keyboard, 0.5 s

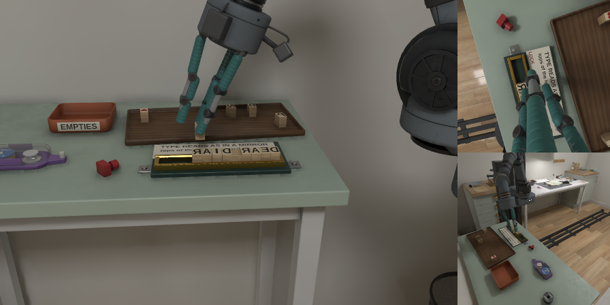R -52 265 675, -37 93 -4, -54 -18 82, 29. Camera 342, 1 43 90, 100 -2 0

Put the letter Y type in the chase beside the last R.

> a19 f20 s28 x4
